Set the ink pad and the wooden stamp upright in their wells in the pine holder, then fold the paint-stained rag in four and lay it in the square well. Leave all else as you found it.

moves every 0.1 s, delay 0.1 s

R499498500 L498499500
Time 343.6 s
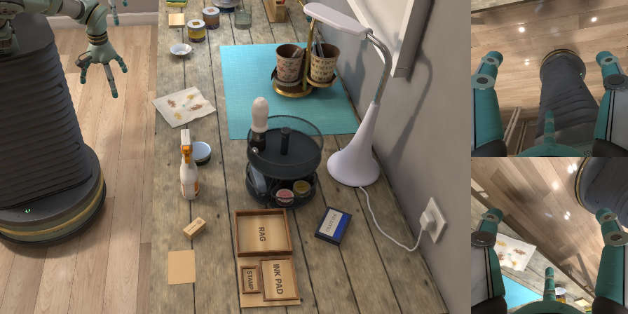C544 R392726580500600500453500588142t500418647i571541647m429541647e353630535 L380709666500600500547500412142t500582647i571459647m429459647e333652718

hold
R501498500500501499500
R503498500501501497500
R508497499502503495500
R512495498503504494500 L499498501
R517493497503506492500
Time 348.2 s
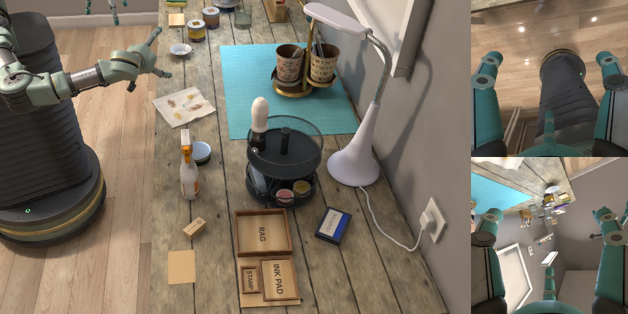C544 R431705580511549587440434545142t500418647i571541647m429541647e358686512 L380709666500600500547500412142t500582647i571459647m429459647e333652718

R500520476472508522500e521488516
R502515471470512522500e521485517
R503508467471515521500e519483516
R503501467472518519500e516480515
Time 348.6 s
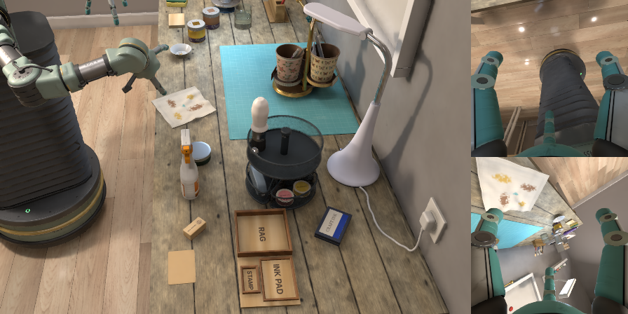C544 R432713572503573568460438568142t500418647i571541647m429541647e363682516 L380709666500600500547500412142t500582647i571459647m429459647e332652718

R502495466474520517500e515480514
R502491466475522515500e512480513
R501487466477524513500e511479512
R501484467479525511500
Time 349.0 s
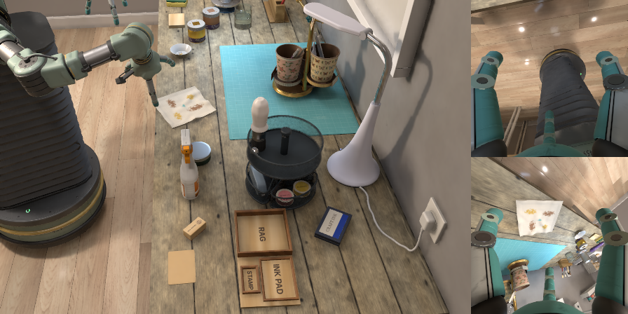C544 R433712561500589545487456589142t500418647i571541647m429541647e366677520 L380709666500600500547500412142t500582647i571459647m429459647e332652718

R499481468481525510500
R498479470482525508500
R497477472484525507500
R497477474485525505500
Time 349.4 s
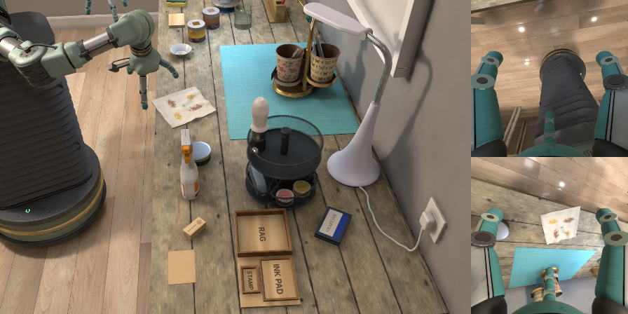C544 R433707550499597525516475595142t500418647i571541647m429541647e368671522 L380709666500600500547500412142t500582647i571459647m429459647e332652718

R496477476487524504500
R496478478488522503500
R495478481490521503500
R495480483491519502500
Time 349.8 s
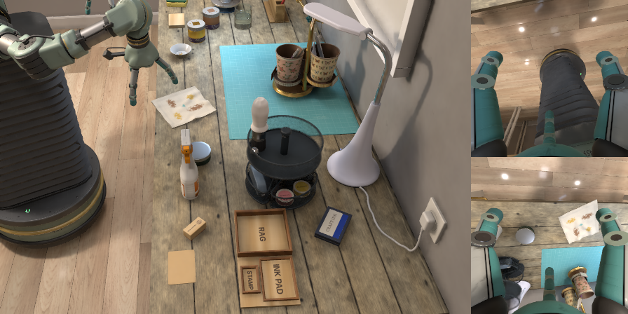C544 R433701542500599511541490590142t500418647i571541647m429541647e368666524 L380709666500600500547500412142t500582647i571459647m429459647e332652718

R495481485492517501500
R495484487493514500500
R496486490495512500500
R496489492496510500500
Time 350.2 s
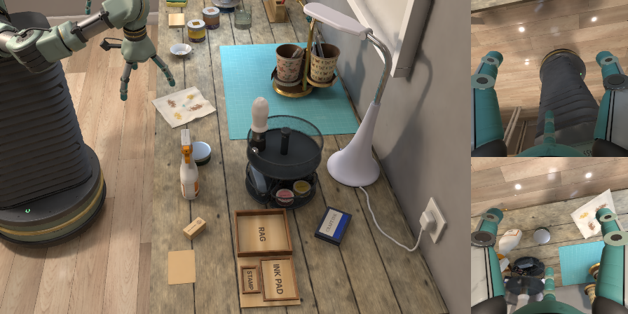C544 R432696537500600504556497583142t500418647i571541647m429541647e367663524 L380709666500600500547500412142t500582647i571459647m429459647e332652718

R497490495497508500500
R497493497
hold
hold
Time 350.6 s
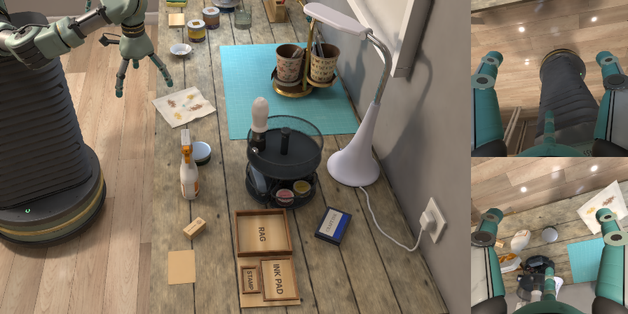C544 R432693535500600500564500577142t500418647i571541647m429541647e367661525 L380709666500600500547500412142t500582647i571459647m429459647e332652718

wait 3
R497498500
R496497501
hold
hold
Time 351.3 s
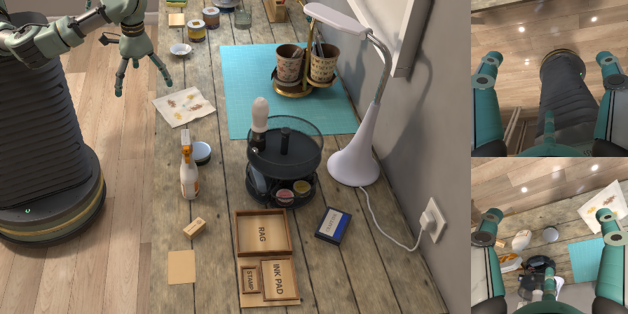C544 R431693535500600500564500577142t500418647i571541647m429541647e367661525 L380709666500600500547500412142t500582647i571459647m429459647e332652718

hold
hold
R498498500 B500499500
B500495501
B500489502
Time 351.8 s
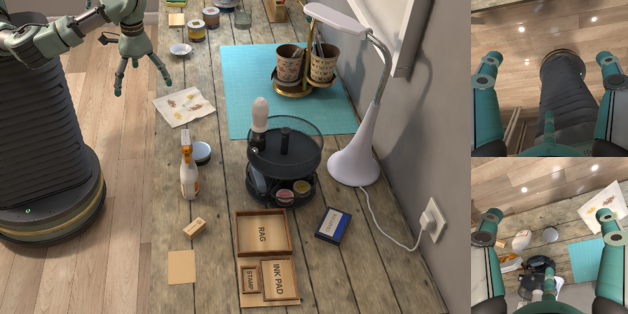C544 R431693535500600500564500577142t500418647i571541647m429541647e367661524 L380709666500600500547500412142t500582647i571459647m429459647e333652718

B500483503
B500478504
B500473506
B500468507
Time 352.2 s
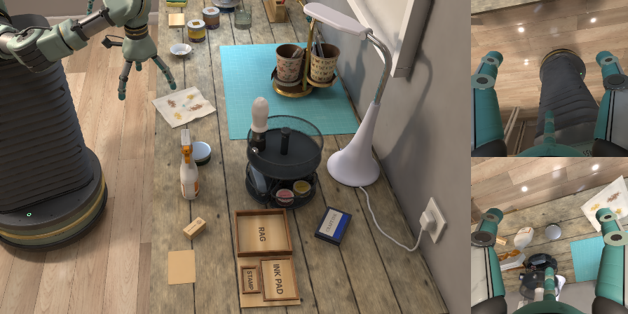C544 R437693529500600500563500578142t500418647i571541647m429541647e372661518 L384709659500600500548500412142t500582647i571459647m429459647e336652711

B499463507
B499458508
B500453509
B500449510
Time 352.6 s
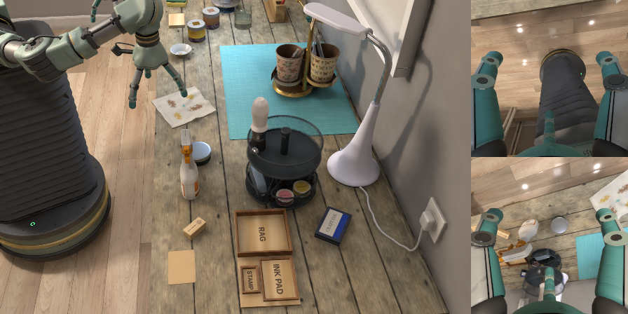C544 R446693518500600500561500579142t500418647i571541647m429541647e382661506 L390708648500600500550500413142t500582647i571459647m429459647e341652698

R499499500 B500445510
B500442511
B500439512
B500437513
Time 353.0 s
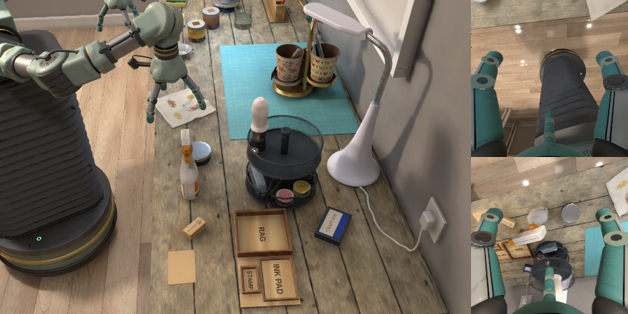C544 R461693503500600500559500581142t500418647i571541647m429541647e397661489 L401709631500600500553500415142t500582647i571459647m429459647e350652680

B500435513
B500433513
B499431513
B499430514
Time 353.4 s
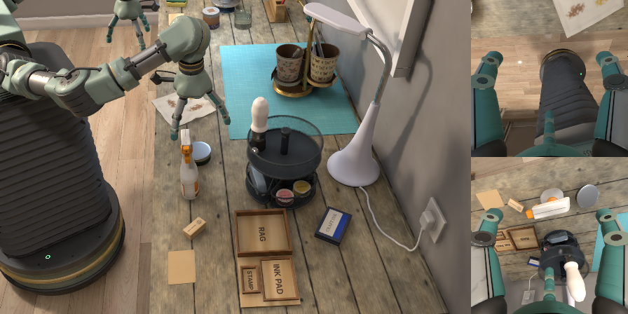C544 R478693487500600500556500583142t500418647i571541647m429541647e414661470 L413709613500600500556500417142t500582647i571459647m429459647e361652659

B500430514
B500431514
B500431513
B500432513
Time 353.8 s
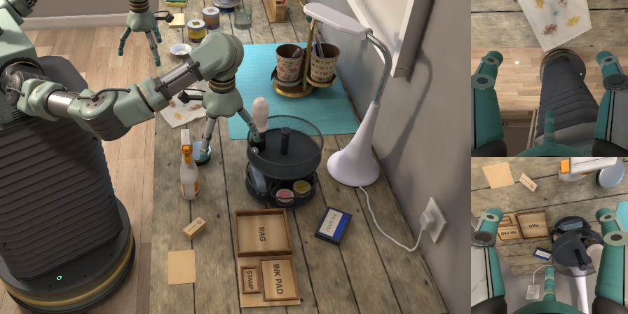C544 R496693470500600500553500585142t500418647i571541647m429541647e434661451 L427709593500600500559500419142t500582647i571459647m429459647e373652638

B500433513
B500435513
B500437512
B500440511
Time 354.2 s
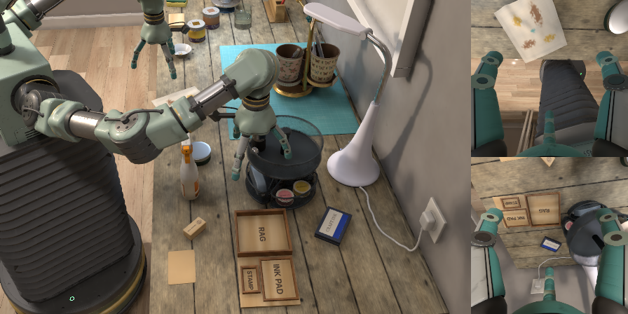C544 R514693455500600500550500587142t500418647i571541647m429541647e453661434 L441709575500600500562501421142t500582647i571459647m429459647e385652619

B500444511
B500447511
B500451510
B499455509
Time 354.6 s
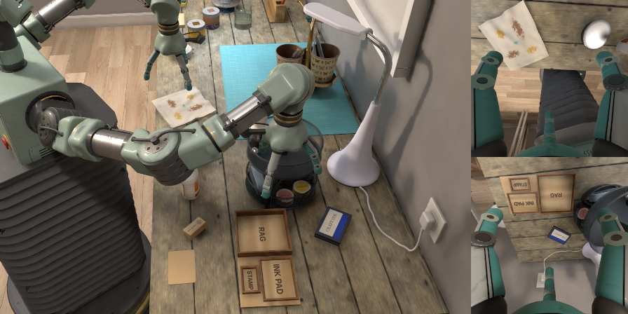C544 R530693444500600500547500588142t500418647i571541647m429541647e469661420 L453709562500600500564500423142t500582647i571459647m429459647e395652603

B499459508
B499464507
B500469506
B500475505
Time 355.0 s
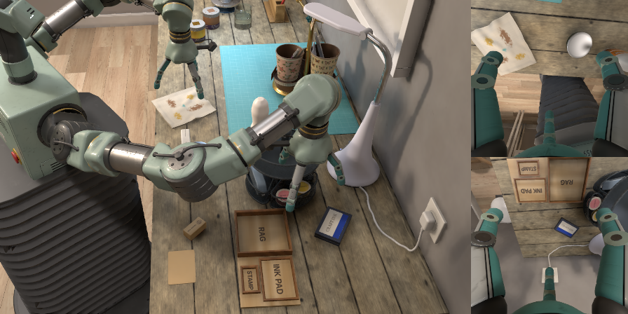C544 R540693435500600500545500589142t500418647i571541647m429541647e480661411 L461709552499600500566501425142t500582647i571459647m429459647e403652593

B500480504
B500485503
B500491502
hold
